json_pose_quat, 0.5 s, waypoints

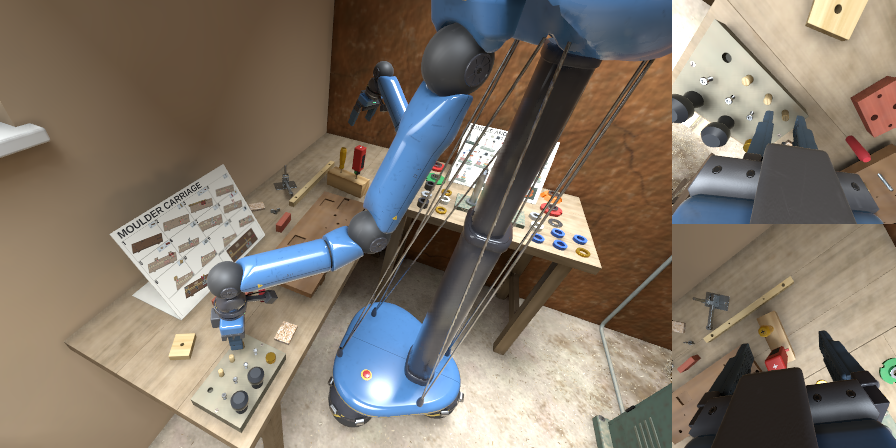R 441 -446 322, 35 -15 -93, -40 -91 0, 94. L 389 511 84, 4 -1 -100, 58 -81 3, 30. Base. Camera 43 832 814, 26 -73 -63, -92 -40 8
{"right": {"position": [0.441, -0.446, 0.322], "rotation": [0.039, 0.960, -0.203, 0.188], "gripper": 0.094}, "left": {"position": [0.389, 0.511, 0.084], "rotation": [0.008, 0.952, 0.307, 0.017], "gripper": 0.030}, "base": [0.000, 0.000, 0.000]}

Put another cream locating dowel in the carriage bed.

{"left": {"position": [0.387, 0.581, 0.081], "rotation": [0.000, 0.925, 0.380, -0.001]}}
